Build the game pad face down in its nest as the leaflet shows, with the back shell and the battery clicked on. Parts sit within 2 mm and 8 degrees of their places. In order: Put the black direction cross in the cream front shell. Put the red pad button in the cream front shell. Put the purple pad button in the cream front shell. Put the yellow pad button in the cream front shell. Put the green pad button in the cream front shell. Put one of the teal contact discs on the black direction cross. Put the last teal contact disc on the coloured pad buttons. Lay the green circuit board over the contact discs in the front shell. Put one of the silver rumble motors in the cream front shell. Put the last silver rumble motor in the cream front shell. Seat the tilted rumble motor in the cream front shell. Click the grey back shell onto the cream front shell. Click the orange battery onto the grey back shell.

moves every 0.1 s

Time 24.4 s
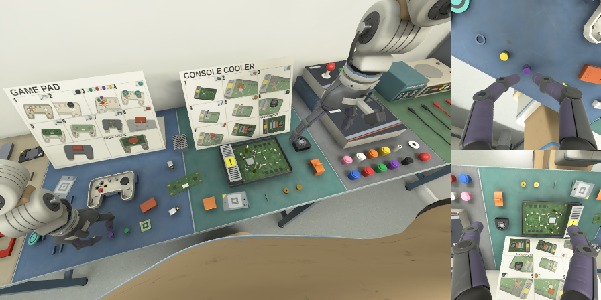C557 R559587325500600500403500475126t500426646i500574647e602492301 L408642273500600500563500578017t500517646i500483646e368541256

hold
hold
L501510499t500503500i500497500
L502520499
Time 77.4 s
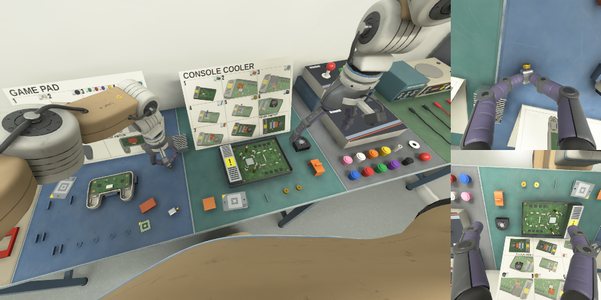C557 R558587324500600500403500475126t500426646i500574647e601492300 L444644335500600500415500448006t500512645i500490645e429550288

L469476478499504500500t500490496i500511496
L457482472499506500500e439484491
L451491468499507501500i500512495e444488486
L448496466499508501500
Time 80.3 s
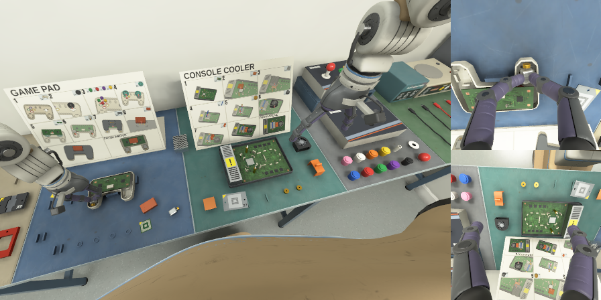C557 R559587325500600500403500475126t500426646i500574647e602492301 L387645300496600499403496475005t500512646i500491644e372543260

hold
hold
L500500499
hold
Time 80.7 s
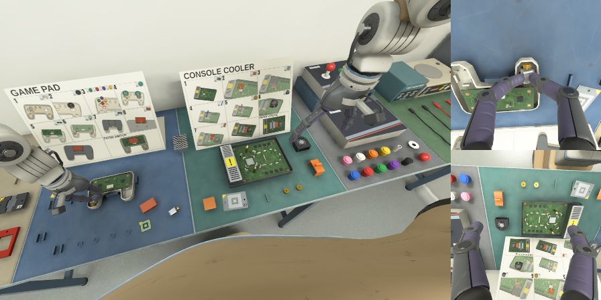C557 R559587325500600500403500475126t500426646i500574647e602492301 L387645300495600499403495475005t500512646i500491644e372544261

hold
hold
hold
hold
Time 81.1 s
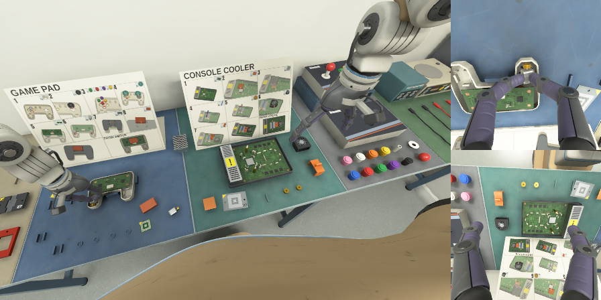C557 R559587325500600500403500475126t500426646i500574647e602492301 L387645300495600499403495475005t500512646i500491644e372544261

hold
hold
hold
hold
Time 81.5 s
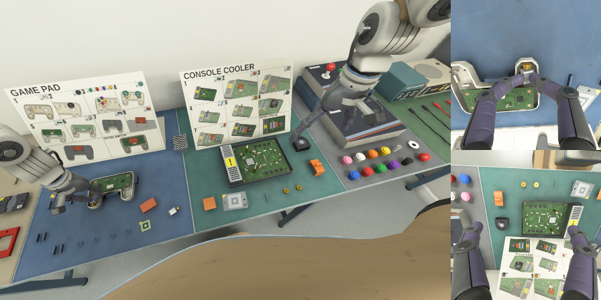C557 R559587325500600500403500475126t500426646i500574647e602492301 L387645300495600499403495475005t500512646i500491644e372544261

hold
L500499499
hold
hold
hold
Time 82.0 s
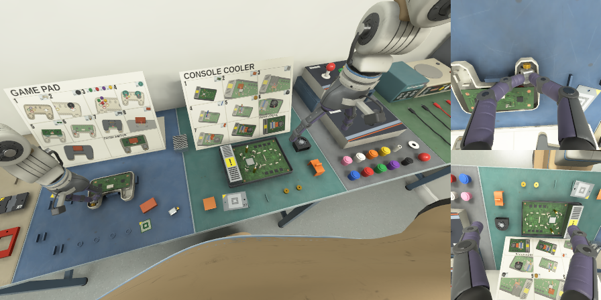C557 R559587325500600500403500475126t500426646i500574647e602492301 L387645300496600499403495475005t500512646i500491644e372544261

hold
hold
hold
hold
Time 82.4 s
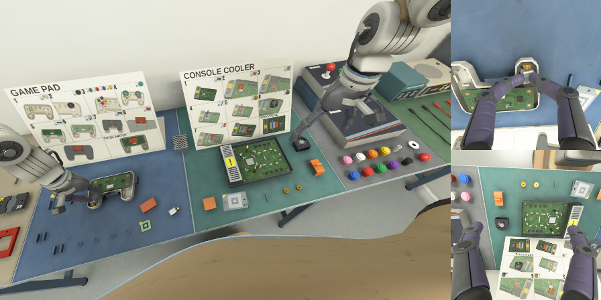C557 R559587325500600500403500475126t500426646i500574647e602492301 L387645300496600499403495475005t500512646i500491644e372544261

Li500511496
Lt500495497i500505498
Lt500503499i500496501
Lt500508500i500490502
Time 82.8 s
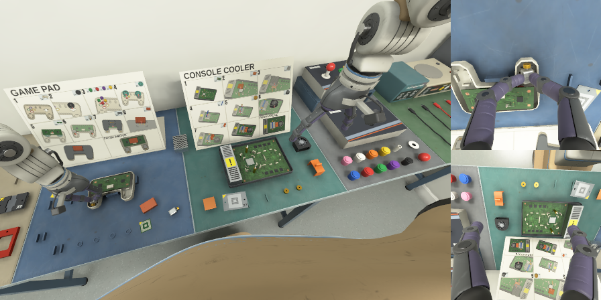C557 R559587325500600500403500475126t500426646i500574647e602492301 L387645300496600499403495475006t500513645i500490645e372544261

Lt500508501i500489502
Lt500507501
Lt500502500
Li500494501
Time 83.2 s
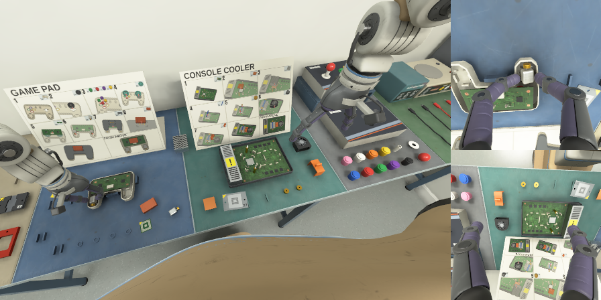C557 R559587325500600500403500475126t500426646i500574647e602492301 L387645300496600499403495475021t500521646i500484645e372544261

L502497499t500499500i500494502
L503491499500501500500i500493502
L508485498500503500500
L524482495500510500500i500501500
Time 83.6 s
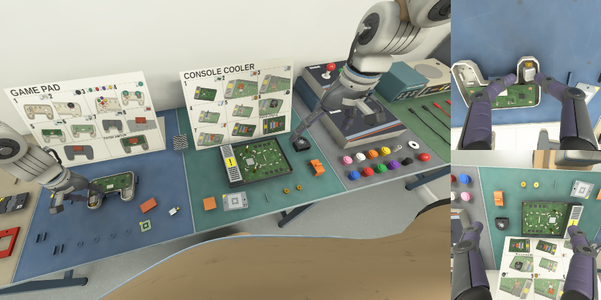C557 R559587325500600500403500475126t500426646i500574647e602492301 L388642300496600499403496477026t500520646i500477647e371542260

L540485493500518499500
L551491492500525499500
L557496492499530499500
L559498491499533499500e527502528
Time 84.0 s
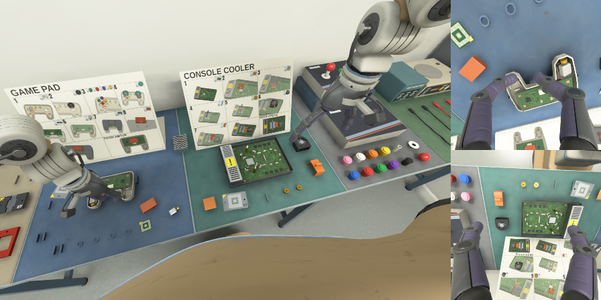C557 R559587325500600500403500475126t500426646i500574647e602492301 L409638297497600501401496512024t500520646i500479647e376541267

L558498491499534498500e530501528
L557499491499534498500e534501528
L558499491499533498500
L558500491500531499500
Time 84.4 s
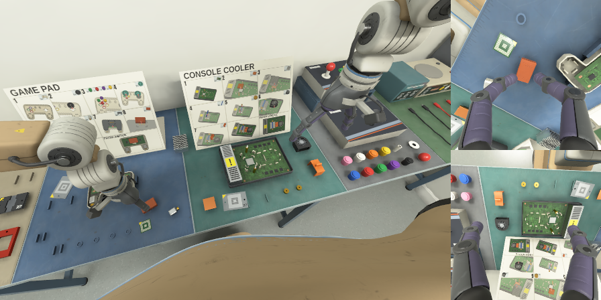C557 R559587325500600500403500475126t500426646i500574647e602492301 L434638294499600501419499559024t500520646i500479647e391541279

L555502491500527499500
L545508493499520499500
L531511495499512499500
L515507496500505499500
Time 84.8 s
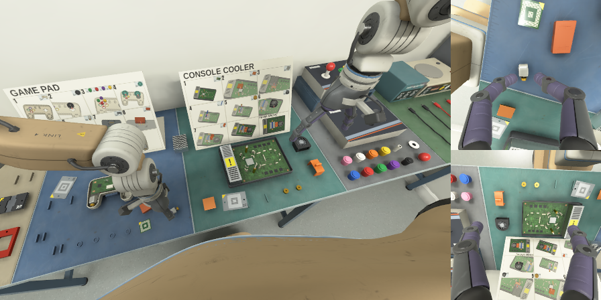C557 R558587325500600500403500475126t500426646i500574647e601492301 L453641291500600500441500581024t500520646i500479647e407546286

hold
hold
L499499499500500500500
hold
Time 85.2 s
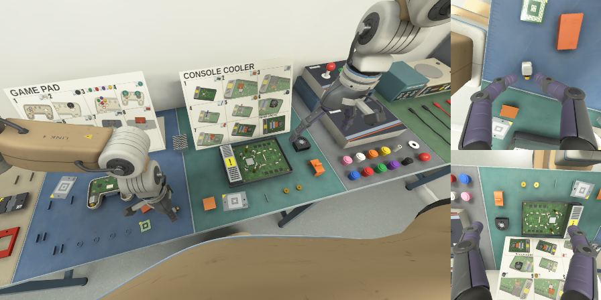C557 R558587325500600500403500475126t500426646i500574647e602492301 L454642291500600500442500581024t500520646i500479647e408546286

hold
hold
hold
L498499499
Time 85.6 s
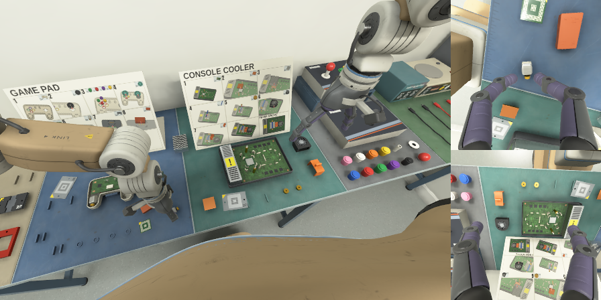C557 R558587325500600500403500475126t500426646i500574647e601492301 L454642291500600500442500582024t500520646i500479647e408546286

L497500499
hold
L499499498
hold
Lt500502500i500499499
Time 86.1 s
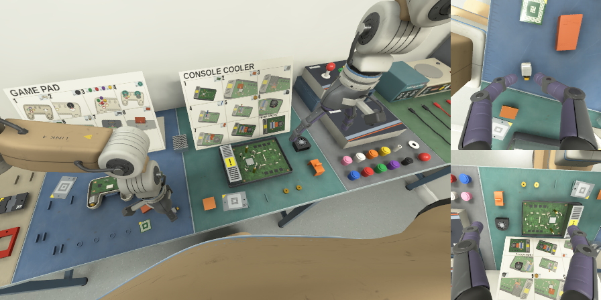C557 R559587325500600500403500475126t500426646i500574647e601492301 L454642291500600500442500581024t500520646i500479647e408546286

L500504499
L500513500i500499500
L500515500
L500511500
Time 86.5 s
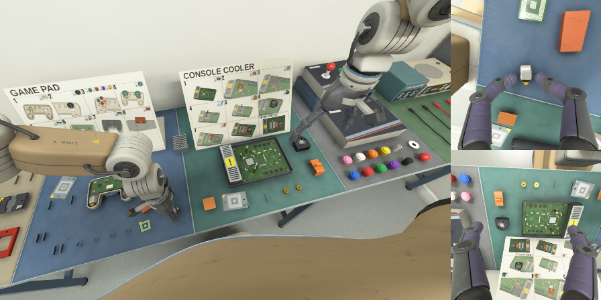C557 R559587325500600500403500475126t500426646i500574647e601492301 L454647291500600500442500582027t500522646i500478647e409550286

L500506499
hold
hold
L499499498t500499500i500501500
Lt500496500i500505500
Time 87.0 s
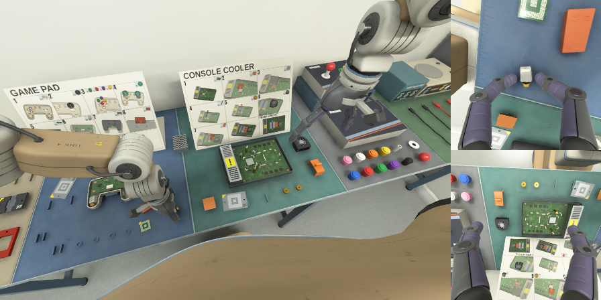C557 R558587325500600500403500475126t500426646i500574647e601492301 L454648291500600500442500581026t500522646i500479647e409551285

hold
Lt500496500i500505500
Lt500496500i500505500
Lt500496500i500505500
Lt500499500i500501500
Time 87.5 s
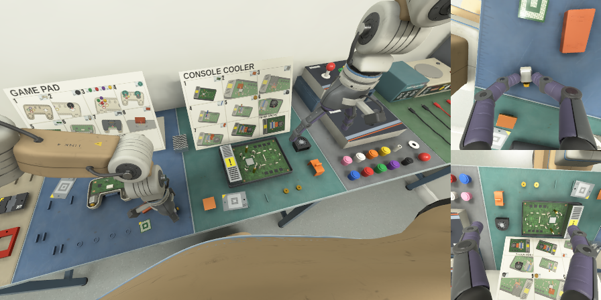C557 R559587325500600500403500475126t500426646i500574647e601492301 L454648291500600500442500581016t500517646i500484647e409551285

Lt500496498i500507497
Lt500492496i500513494
Lt500490496i500516493
Lt500495499i500509497
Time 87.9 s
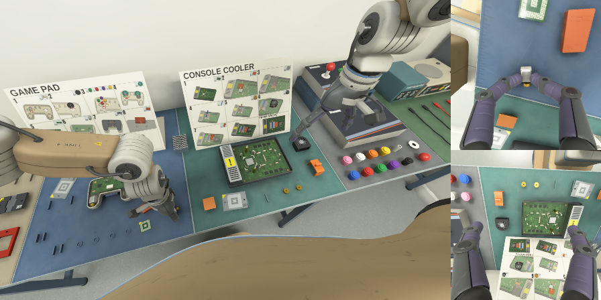C557 R558587325500600500403500475126t500426646i500574647e601492301 L454648291500600500442500582005t500512644i500490644e409551285

Lt500498500i500505499
L499500500t500499500i500504499
L499499499i500506498
L499498499t500498499i500507497
L498493499t500497499i500508497
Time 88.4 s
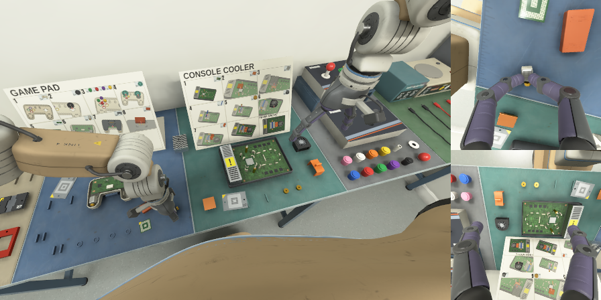C557 R558587325500600500403500475126t500426646i500574647e601492301 L454648291500600500442500582005t500512644i500491645e409550285

L498485499500502500500t500495498i500509496
L490479503501514500500i500510496
L477478507501531500500t500494497
L468483509501542500500e477474495
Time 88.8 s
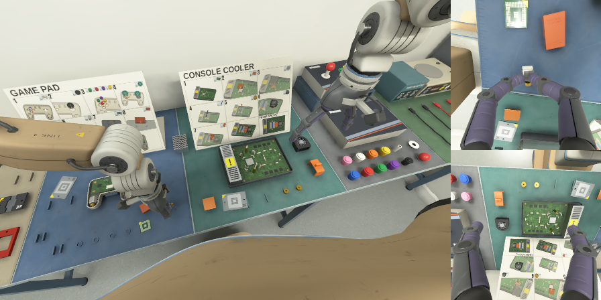C557 R558587325500600500403500475126t500426646i500574647e601492301 L449640293500600501462499592004t500512644i500491645e404544285

L466490510501545500500
L467494510501546501500
L469497510501546500500
L469499510501546500500
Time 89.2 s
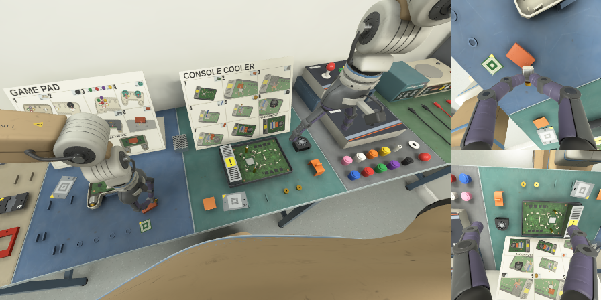C557 R559587325500600500403500475126t500426646i500574647e602492301 L436638298501600502528498596004t500512644i500491645e394536281

L469499510501546500500
Re499500502 L467499510501546500500e481495488
L466499511501546499500e481500487
L465502511501542499500e483504488
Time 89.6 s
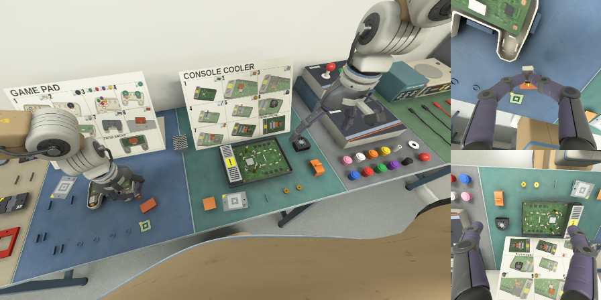C557 R559587325500600500403500475126t500426646i500574647e602492301 L422638303503600502582497557004t500512644i500491645e386534276

L465506511501534500500
L474506507501523500500
L489502503
hold
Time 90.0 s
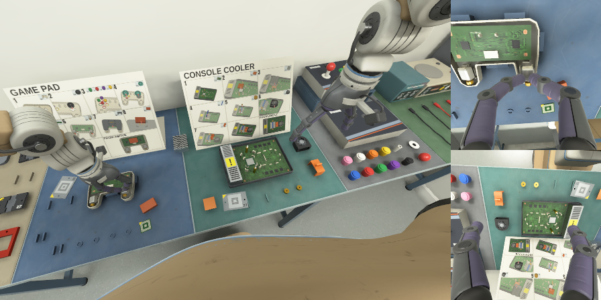C557 R559587325500600500403500475126t500426646i500574647e602492301 L412640307504600501597496525004t500512644i500491645e383534273

hold
L501498499
hold
hold
L502498499
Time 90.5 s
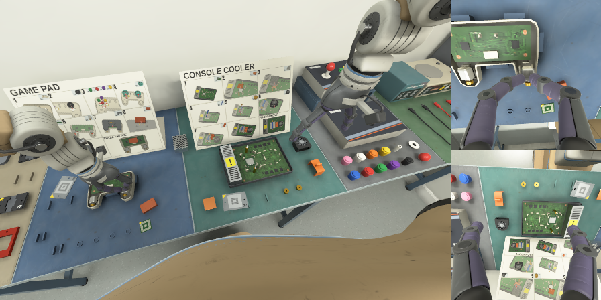C557 R559587325500600500403500475126t500426646i500574647e602492301 L412640307504600501597496525004t500512644i500491645e382534273

hold
hold
L500500499
L498504499
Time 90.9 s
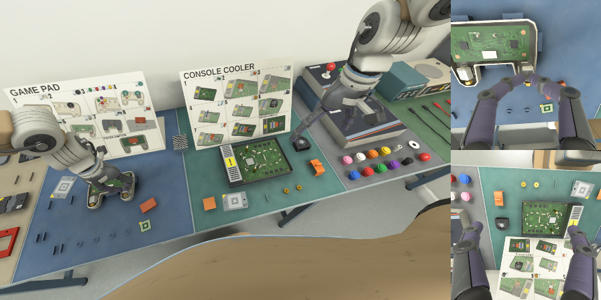C557 R559587325500600500403500475126t500426646i500574647e602492301 L412640307504600502597496525004t500512644i500491645e383534273

L497508498e499510498
L498508498e500514500
L499506498e500511499
L499505498
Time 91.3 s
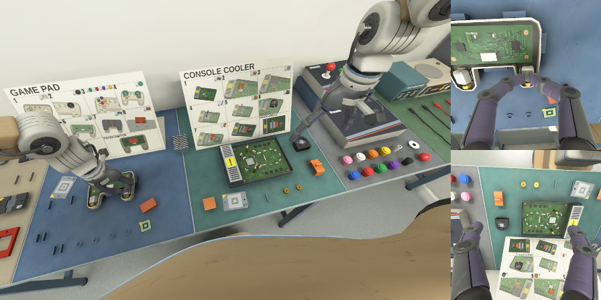C557 R559587325500600500403500475126t500426646i500574647e602492301 L411644307504600501597496525004t500512644i500491645e382539273

L500504499
hold
hold
L500500499
